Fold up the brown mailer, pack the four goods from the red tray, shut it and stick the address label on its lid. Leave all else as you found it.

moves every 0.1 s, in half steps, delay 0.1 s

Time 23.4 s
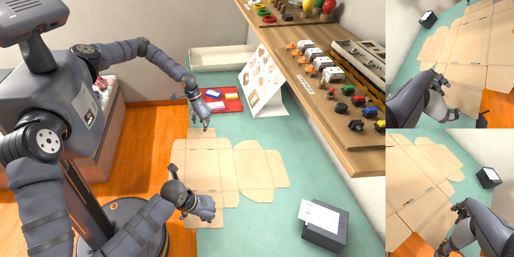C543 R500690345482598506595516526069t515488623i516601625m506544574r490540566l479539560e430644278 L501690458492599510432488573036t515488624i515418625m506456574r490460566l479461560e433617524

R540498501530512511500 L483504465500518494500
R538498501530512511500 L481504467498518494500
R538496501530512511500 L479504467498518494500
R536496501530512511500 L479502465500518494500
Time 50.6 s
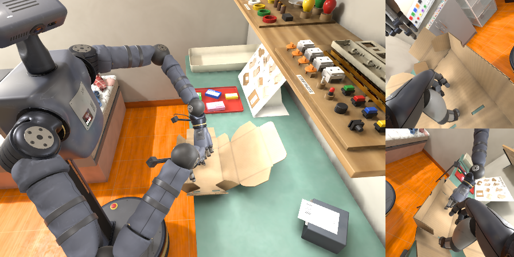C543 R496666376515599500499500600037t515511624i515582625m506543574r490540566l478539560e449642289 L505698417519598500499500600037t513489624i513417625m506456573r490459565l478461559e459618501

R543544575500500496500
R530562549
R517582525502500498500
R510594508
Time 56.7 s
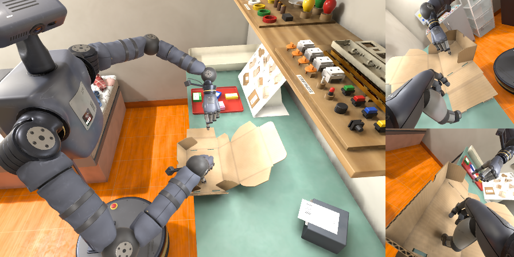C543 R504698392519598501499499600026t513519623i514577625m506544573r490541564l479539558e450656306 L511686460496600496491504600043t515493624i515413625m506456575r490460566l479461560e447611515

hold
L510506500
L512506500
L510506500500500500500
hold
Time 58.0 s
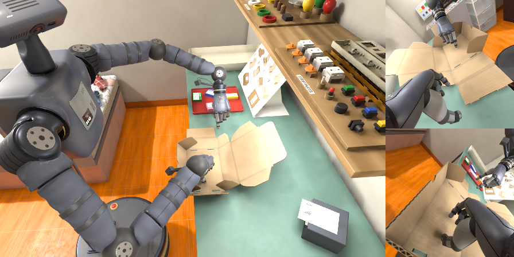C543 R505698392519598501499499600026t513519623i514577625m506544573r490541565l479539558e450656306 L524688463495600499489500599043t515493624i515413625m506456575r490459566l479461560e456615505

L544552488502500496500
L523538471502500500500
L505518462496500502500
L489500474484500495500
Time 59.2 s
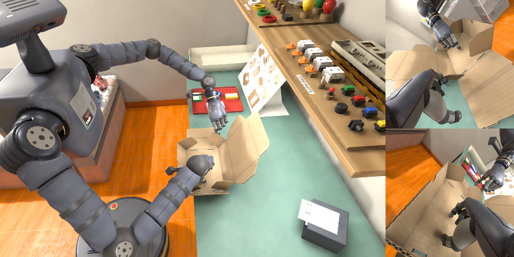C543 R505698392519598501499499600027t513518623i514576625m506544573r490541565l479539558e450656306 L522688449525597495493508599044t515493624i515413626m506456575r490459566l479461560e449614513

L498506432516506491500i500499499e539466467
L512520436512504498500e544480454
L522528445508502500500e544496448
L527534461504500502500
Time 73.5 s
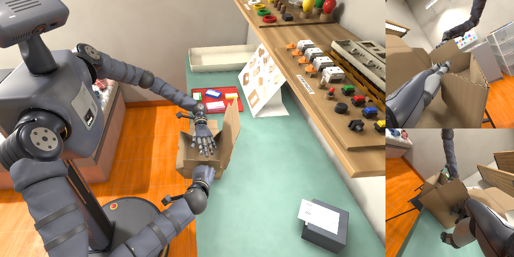C543 R506687376529590532495469595027t515522625i514585626m507544574r490540566l479539559e441643283 L500702425494581441479557580029t557397575i527356597m504350606r482355597l459374581e435650504

R500512504466500499500 L500500500t500500499l500499497
R502514506466500497500i500490500 Ll501501501
R500516508466500497500t500505500i500494500 Lm500501500l501502502
R498516508468502499500i500494500 Lt499500500m500497496
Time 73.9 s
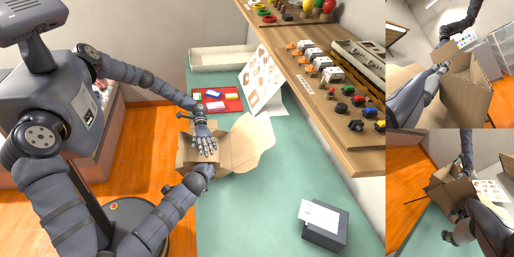C543 R506690376530595511494491599018t515527625i515576626m507544574r490540566l479539559e448639286 L500702425494581441479557580028t555396574i527356597m504350606r482355597l459374581e435650504

R500516506472502499500t500505500i500493500 Lt501500500m500496495
R500514502480500499500t500505500i500494500 Lt502500500l499499499
R500512498488500498500t500505500i500494500 L500502500
Rt499505500i500493500 Lt499500500
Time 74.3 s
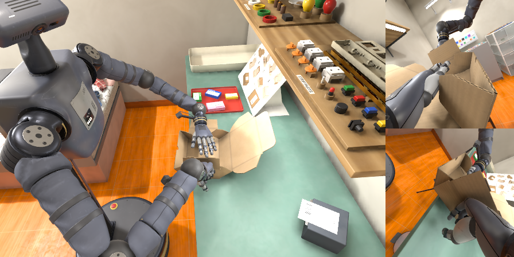C543 R506694376531594488495514599008t515532625i515568626m507544574r490540566l479539559e453640291 L500702425494581441479557580028t557396574i527356597m504350606r482355597l460377586e435650504

Rt499506500i500493500 Lt499500500l500499498
Rt500506500i501493500 Lt498500500m500501500
R500502500t500506500i501493500 Lt499500500m500497496
Ri501493499 Ll500499498
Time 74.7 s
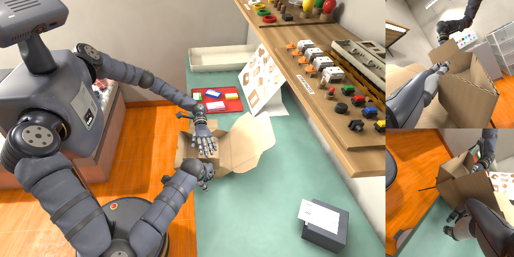C543 R506694376532594486495516599000t515539625i515560626m507544574r490540566l479539559e454640292 L500702425494581441479557580028t556396574i527356597m504350607r482355597l460377585e435650504

Rt500503499i501493499 Ll500499499
R498500500t500503499i500496499 L498500500
R496498498t501508497i501493498m500500498r500501499l500500499 L494498500l500498498
R496498500t501505498i501496498m500500497r500500497l500500497 Ll500498497
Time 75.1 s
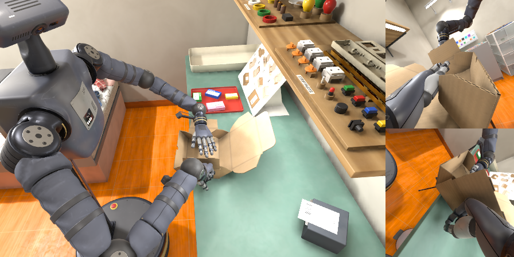C543 R506694376532594486495516599000t515542625i516554626m507544574r490540566l479539559e454640292 L500702425494581441479556580028t555396574i527356597m504350606r482355597l460377586e435650504

Rm500500497 Lt501500500
R498500500m500500497r500500497
Rm500500497r500501498l500501498 Ll499499498
Rr500501498 Ll499499498
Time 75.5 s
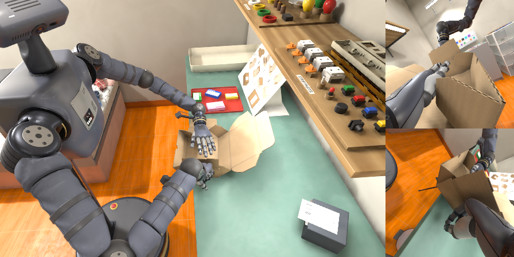C543 R505694376532594486495516599000t515543624i517554625m507544571r490540563l479539557e453640291 L500702425494581441479557580028t556396574i527356597m504350606r482355597l461377586e435650504

Ri500496499
Rm500500499 Ll500499498
R500498496502500502500 Ll500498497
R497488474510504504500 Lt499500500
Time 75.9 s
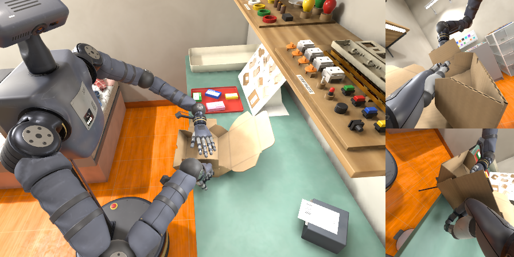C543 R505694375532594486495516599000t515543624i516554625m507544569r490541561l479540555e453640291 L500702425494581441479557580028t556396574i527356597m504350606r482355597l460378587e435650504

R496478448518510505500 L500496500
R496472438522512507500 L498476500t499499500
R494468440522510507500t500503499i501497499 L498456500e501476522
R494456452516508507500t500494500i500505500m500500501r500500501l500500501 L500450502t501500500
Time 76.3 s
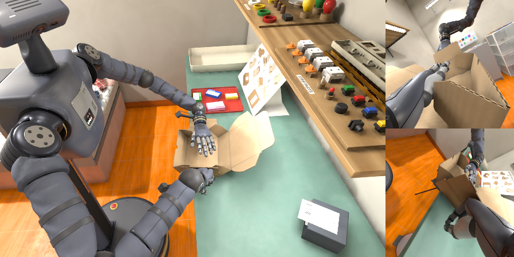C543 R505690367527596496501505600000t515543624i516554625m507544568r490541561l479540555e446636282 L499700425494581441479557580028t555396574i527356597m504350606r482355597l461378587e434649505

R495446466510506508500t500479501i499519501m500500502r500500502l501499502 L502452506500500502500m500501500
R495430484506504508500t500469500i499526500r500500505l501498503 L507460518500502504500m500497496
R496420498502500508500t500473500i499524500m500500502 L513470532500504508500m500496495
R495426516500500508500m500500502r500500502l500500502 L520480545498504510500
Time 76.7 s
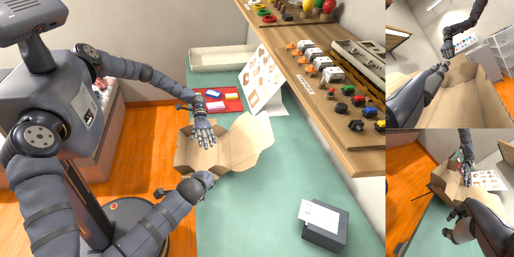C543 R503678359522597504505495600016t515526625i516570626m507544570r490540563l479539557e441629275 L500690427493581441479556580027t556396574i527356597m504352608r482355597l461378587e435644510

R495440532498500508500m500500504r500500501 L524488555498506512500
R498458552t500499500i500501500e543494526 L526492559501506514500
R500472566496500502500l500500501 L526494559501506516500
R499486580494500500500 L524494561501506514500m500501500e534482487
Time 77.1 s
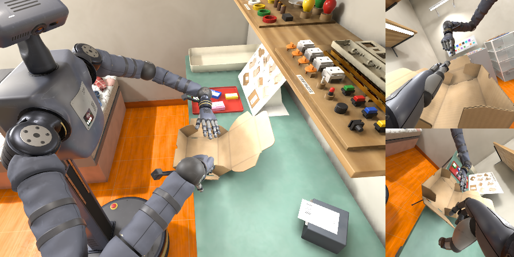C543 R502665366518598503505496600038t515510624i515583626m507544573r490540566l479539559e447626278 L504687438484579441477555581028t556396574i527356597m504350606r482355597l461378587e439641509

R497496588494500500500 L524494561501506514500m500497496
R499504590 L526494561501506514500
R501510590498500500500 L524494555501506514500
R503518588 L515496531
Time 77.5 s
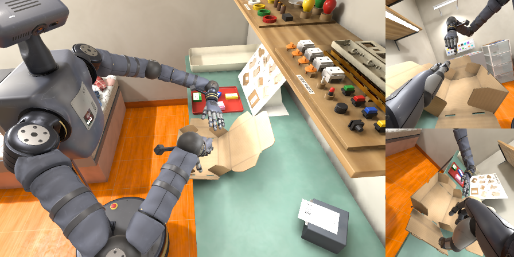C543 R502663384517599499505500600037t515511625i515583626m507544574r490540566l479539560e460629291 L509685451472577442474552581027t556396574i527356597m504351607r482355597l461378587e446638504

R503524586 L504500510
R503526586
R503526580
R502516550
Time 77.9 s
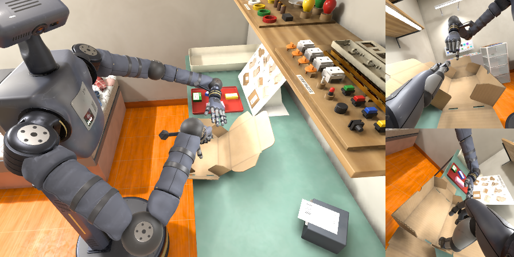C543 R503668403517599499505500600037t515511625i515583626m507544574r490540566l479539560e468634307 L511685456469576443474551582028t556396574i527356597m504350606r482355597l461378587e450637501

R501506516
L500498498
hold
hold
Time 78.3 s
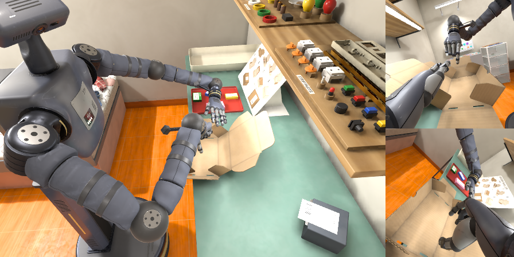C543 R503670410517599499505500600037t515511625i515583626m507544574r490540566l479539560e470636313 L511685456469576443474551582028t556396574i527356597m504350606r482355597l461378587e450637501

hold
hold
R500498500
hold
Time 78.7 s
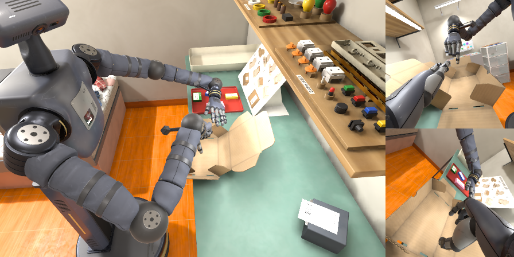C543 R503670410517599499505500600037t515511625i515583626m507544574r490540566l479539560e470636313 L511685456469576443474551582028t556396574i527356597m504350606r482355597l461378587e450637502

hold
hold
hold
Re490524510
Re479552523
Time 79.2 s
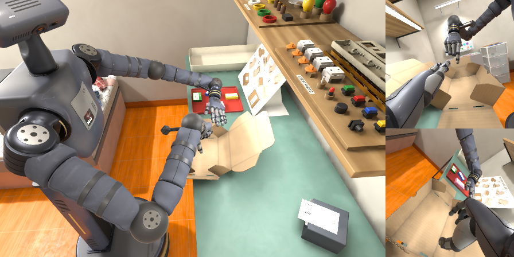C543 R503670410517599499505500600037t515511625i515583626m507544574r490540566l479539560e470636313 L511685456469576443474551582028t556396574i527356597m504350606r482355597l461378587e450637502

Re471564533
Re467564539
Re466562545
Re466558549
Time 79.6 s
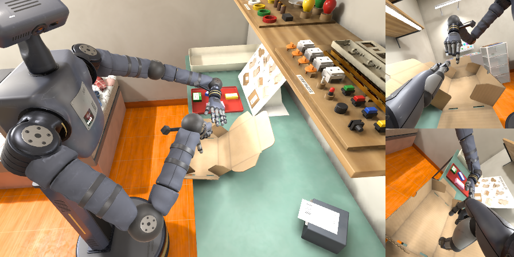C543 R503670410517599499505500600037t515511625i515583626m507544574r490540566l479539560e464648319 L511684456469576443474551582028t556396574i527356597m504350606r482355597l461378587e450636502

Re466554555
Re464548559
Re470536551
hold
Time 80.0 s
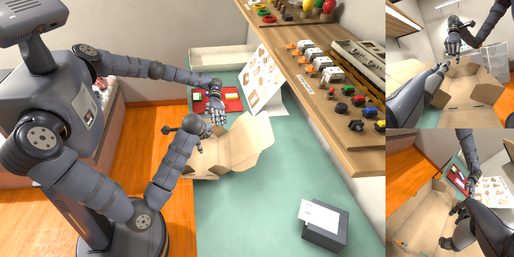C543 R503670410517599499505500600037t515511625i515583626m507544574r490540566l479539560e456660331 L511685456469576443474551582028t556396574i527356597m504350606r482355597l461378587e450637502

hold
R502502500498502498500t500499500i500501500
R510512502498514494500t500490500i500510500e498500492
R516524505498528492500t500482500i500518500e495500484
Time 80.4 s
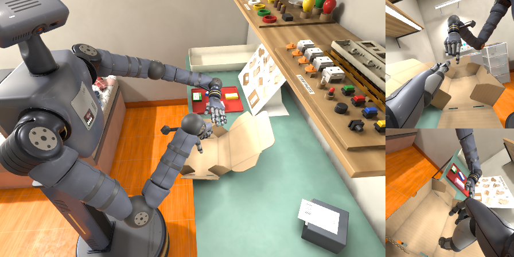C543 R503670410517598498506501600037t515511625i515583626m507544574r490540566l479539560e454662334 L511685456469576443474551582028t556396574i527356597m504350606r482355597l461378587e450637502

R520532505498534490500t500479498i500521498e497500482
R520534507498534488500e498500488
R520534505498534490500e492506498
R518536505498534490500e492506502
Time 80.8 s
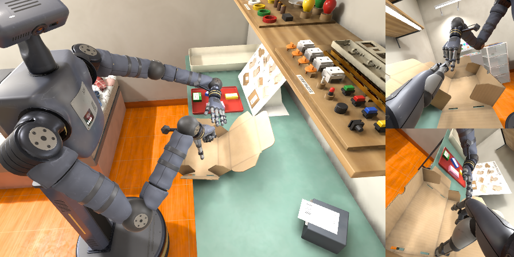C543 R507677411523597492529501596069t515490624i515604624m507544574r490540566l479539560e454662331 L511685456469576443474551582028t556396574i527356597m504350606r482355597l461378587e450637502

R514544505498526492500e494504496
R512554502498518494500e490508496
R510566498500510496500
R506570496
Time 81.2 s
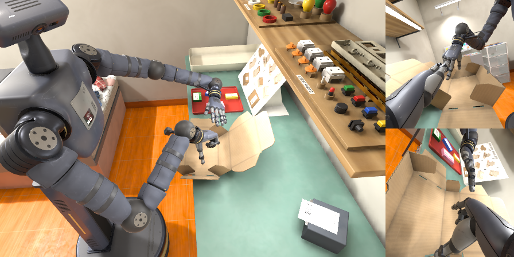C543 R511685412526595485546501589072t515488623i515606624m507544574r490540566l479539560e452664331 L511685456469576443474551582028t556396574i527356597m504350606r482355597l461378587e450637501

R505550482
R507526470500498500500
R509510462500496500500
R511504460500496500500 L500500496
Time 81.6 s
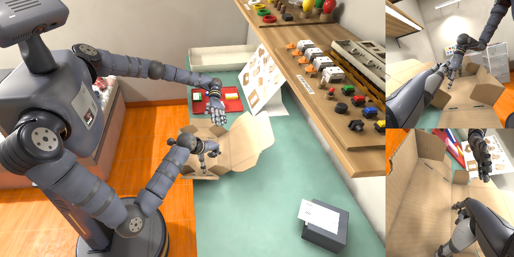C543 R513697408527595485548500587072t515488623i515606624m507544574r490540566l479539560e448666328 L511685456469576443474551582028t556396574i527356597m504350606r482355597l461378587e450637502

R511500464500494500500 L499500486500498502500
R511500466500494500500 L497502474500496502500
R511500466500494500500 L497502470500496502500
R511500464500494500500 L499500468500496502500
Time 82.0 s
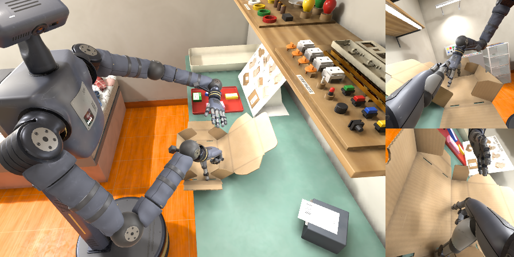C543 R515698400527595486545500589071t515488623i515606624m507544574r490540566l479539560e448664321 L511685453469576442472551582028t556396574i527356597m504350606r482355597l461378587e449637502

R513500466500494500500t500499500 L499500468500496502500
R509500470500494500500t500509502i500496501 L499500468500494502500
R494496490500492500500t500517502i500488502 L499502470e494500504
R476490513502490502500t500516501 L497502470500496502500e496500504
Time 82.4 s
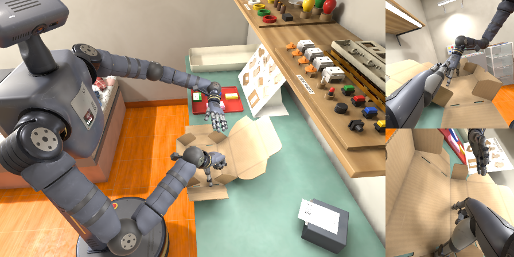C543 R517698393528595487541501591070t515489623i515605624m507544574r490540566l479539560e448662315 L511685446470575442469550581028t556396574i527356597m504350606r482355597l461378587e447639503

R475490515502482506500t500511500i500486501 L497500470500494502500e494502504
R478494507502472510500t500508500i500489500 L497500472
R480498499502468510500t500502500i500494500 L499500484500498500500
R480498497502468510500t500509500i500498500m500500499r500500499l500501499
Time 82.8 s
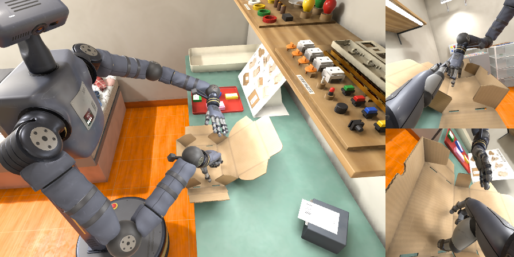C543 R512696395526596492528501596044t515507625i515588626m507544574r490540566l479539560e449660313 L510685439471575441466549580028t556396574i527356597m504350606r482355597l461378587e447639503

R480498497502468510500t500502500i500498500m499500500r499500500l500501500 L500500500
R480500497502470510500i500497500
R484508499500476508500t500506499i500490499m500500498r500500498l500500499
R490516498500484506500t500499500i500500499m500500501r501500500l500499500
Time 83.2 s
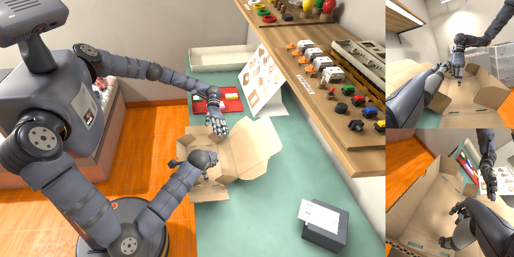C543 R508696395520598499504500600037t515512625i515585626m506544574r490540566l479540559e451657310 L511685439471575441465549580028t556396574i527356597m504350606r482355597l461378587e446639503

R494526498500492504500t500506500i500495500m500500499r500500499l500500499
R498532500t500496500i500503500m500500501r500500501l501500501
R498532498i500502500
R500532496t500497500m500500501
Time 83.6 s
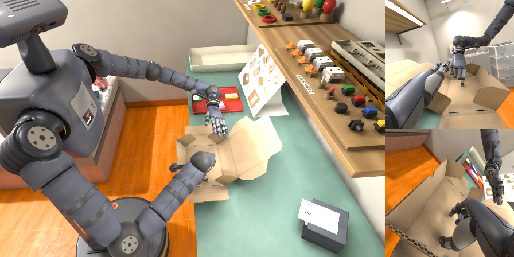C543 R506698395518598501497500600034t515513624i515580625m506544573r490540565l478539559e452657310 L510685439471575441465550580028t556396574i527356597m504350606r482355597l461378587e446639503

Ri501504501
Rt501498501i501505501
Ri501506501
Ri501507501
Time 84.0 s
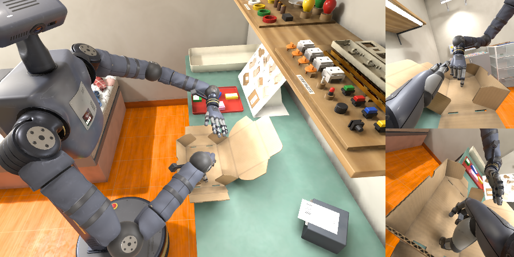C543 R506698395518598501497500600035t514512624i515579625m506544574r490540566l479539560e452657311 L510685439471575441465550580028t556396574i527356597m504350606r482355597l461378587e446639503

Rt501497501i501507501 L508502500
Ri501508501 L510502500
Rt502496500
Ri501509500 L506504500
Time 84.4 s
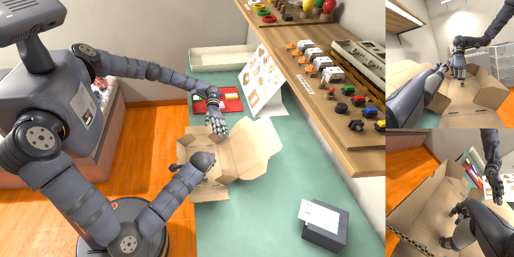C543 R506698395518598501497500600034t514512625i515580626m506544574r490540566l479539560e452657310 L510685439471575441466550580028t556396574i527356597m504350606r482355597l461378587e447639503

Rt502495500
Ri502510500
Ri501511500 L506510498500498502500
Rt502494500 L506532494498494506500
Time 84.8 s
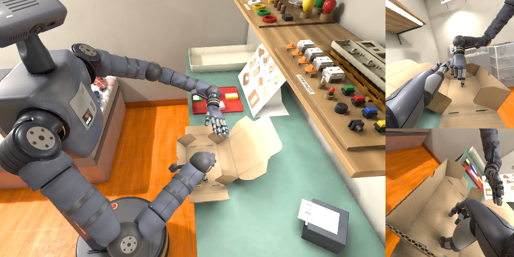C543 R506698395518598501497500600034t515512624i515580625m506544574r490540566l479539560e452657310 L511685438471575441465550580028t556396574i527356597m504350606r482355597l461378587e447639502

Ri501512500 L506552488498492508500
L505554486
Ri501512500 L502542488
Rt502493501i501513500 L488520490502500498500
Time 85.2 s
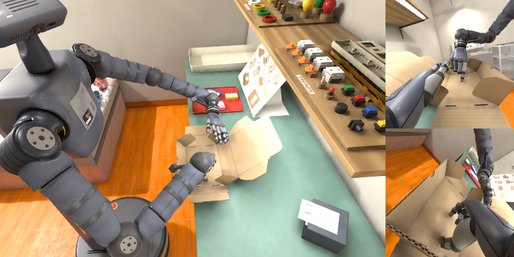C543 R506698395518598501496499600035t515512624i515580625m506544574r490540566l479539560e452657310 L511695436471574439460549578028t556396574i527356597m504350606r482355597l461378587e447644498

L474504493502500496500l500500499
L466502493r501500500l500499499e471498535
R500532494498500502500 L464504493
Ri501504499 L464506491500500506500l499499498
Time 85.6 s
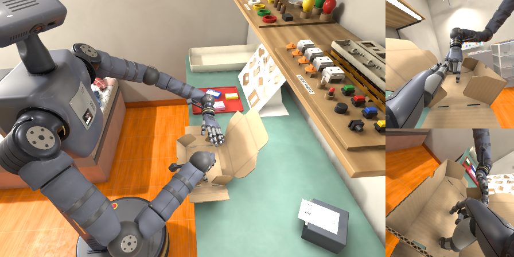C543 R506698395518598501496500600040t514511624i515589626m506544574r490540566l479539560e452657311 L505695434473575439462550578028t556396574i527356597m504350606r482355597l461377586e443644502

Rt503494500i501501499 L466506491498500508500l500502501
Ri500498499 L466508491498500510500
Ri500497500 L466514491500502512500l499500499
Ri500495501 L474520493500502512500l498499497
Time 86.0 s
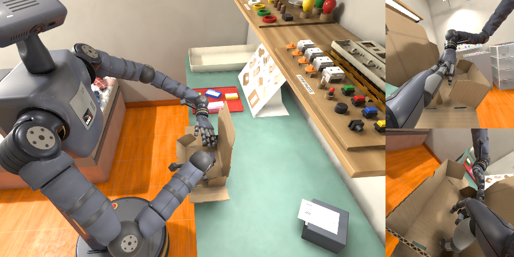C543 R506698396519598500496501600042t514510624i515591624m506544574r490540566l479539560e452657311 L497694433471574439460549578028t556396574i527356597m504350606r483355597l461378587e437645507

Rt504495501i501494501 L484524495500500510500l498499496
Ri501493501 L490534496l498500497
Ri501491501 L494538498l498502499
Rt505496501i501490501 Ll497504502
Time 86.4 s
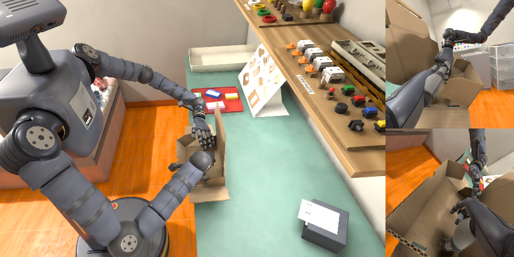C543 R506698396519598500496500600042t514510625i515589625m506544574r490540566l479539560e452657311 L494697432471573439460549577028t556396574i527356597m504350606r483355597l462375580e435646508

Rt505496500i501490501 Ll496502503
R504532490t506497500i501489500 Ll496503504
Ri501489500 Ll496503505
R502522488i501488500
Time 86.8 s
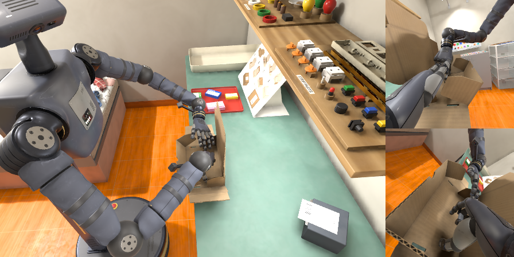C543 R506698396519598501496500600041t514509624i515587625m506544574r490540566l479539560e452657311 L494697432472574439461549578028t556396574i527356597m504350606r483355597l461374578e435646507

R498496488498502502500t507498500 Lm500501500l496505507
R488462490498506498500t506498500i502489500 Lm500497496l496505507
R474428497500508490500t500502500i501498500 L496524500501500516500m500496495l496506508
R460418501499512486500t496503500i500505500 Ll495506508
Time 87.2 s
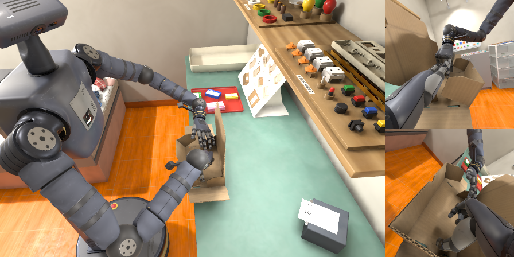C543 R504692394520598499499501600037t520507624i516575625m506544574r490540566l479539560e451656309 L495697431472574439461549578027t556396574i527356597m504352608r483355597l461374580e435646508

R448432512497514484500t496503500i499507500 Ll495507508
R439454524497514482500t497502500 Ll495507508
R427480539497514480500 Ll496507508
R420496549497516478500i500501500 Lm500501500l496507508
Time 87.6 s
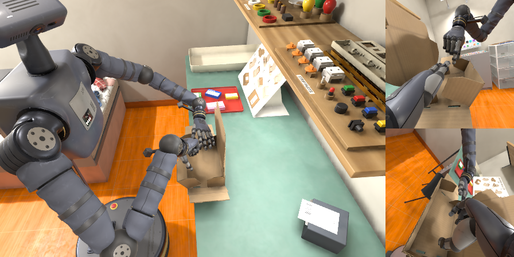C543 R493679396531595496507502600038t516510624i515581625m506544574r490540566l479539560e449656305 L495697431472574439462550578028t556396574i527356597m504350606r483355597l460375582e435646508

R416502555497516478500i500501500 Lm500497496l496506506
R422508555497516480500 Ll496507507
R440522552497514484500 Ll496507507
R462540549500510488500 Ll496506506
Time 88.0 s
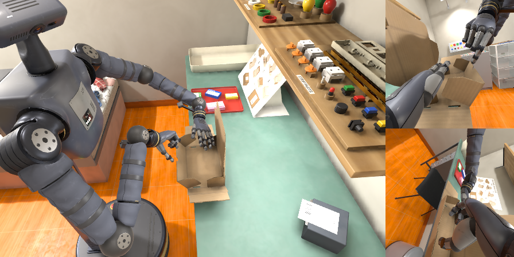C543 R475679407545589490519501598038t515510625i515583625m506544574r490540566l479539560e442666316 L495697431473574439462550578027t556396574i527356597m504351607r483355597l460377584e435646508

R488560548500504494500
R510562542 Ll496506506
R531528525500500506500
R544494510502500510500 L496530502501500514500l496505506
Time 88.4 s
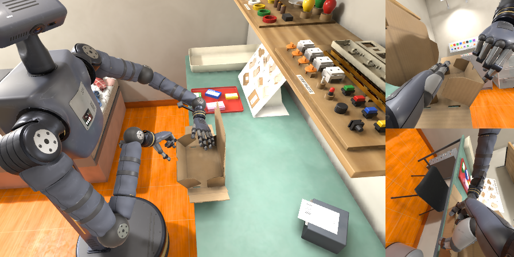C543 R470690417549586487524501597038t515510625i515583625m506544574r490540566l479539560e436672324 L495697431473574439462550578028t556396574i527356597m504350606r483355597l460377584e435646508

R552480504 L500536500500500504500
R550482502502500504500 L502540500502500494500l497507508e502510490
R532490503 L504544500504500490500
L504544502502500490500
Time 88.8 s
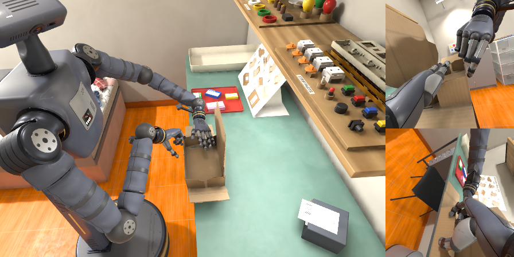C543 R479686419545588489524500597037t515510625i516582626m506544574r490540566l479539560e442670326 L497699431482578440468553578028t556396574i527356597m504350606r483355597l459376585e434647508

R506502500 L502546500502500490500l497508508
L502544500502500492500l498508508
Ri498502500 L500538500502500502500
Ri498502500 L496534500t499500500
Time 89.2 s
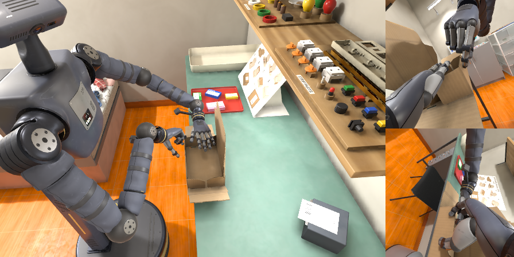C543 R480686419546588489524500597037t515510625i516582625m506544574r490540566l479539560e442669326 L499701431496580440478558579028t556396574i527356597m504350606r483355597l458379587e432649507

Lt500500501l499505504
Ll500504504
R502502492500496504500 Ll500505505
R485502465503488514500 L496530498t501501501l500503504
